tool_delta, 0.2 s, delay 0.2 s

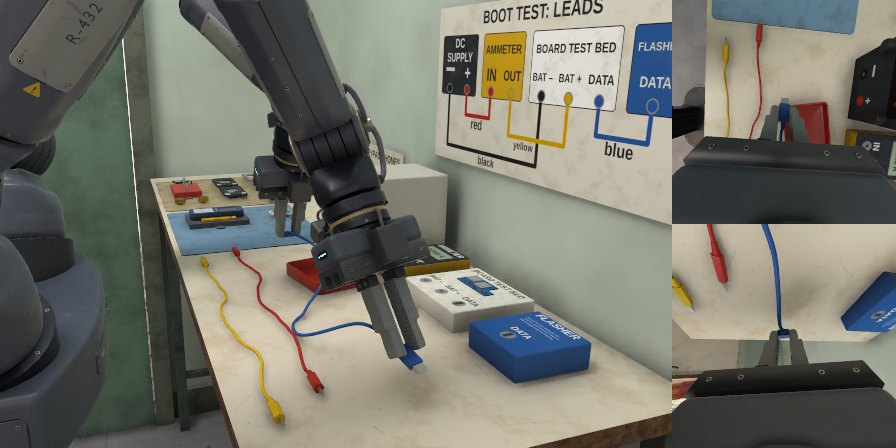R 68 276 568, 34 86 -39, 81 -5 58, 15. L -75 258 933, -13 92 36, 94 0 34, 15. Base. Camera 341, 0 26 97, 100 0 0

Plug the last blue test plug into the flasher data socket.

R488535490500534508486 L441521458500465500485 B500500500
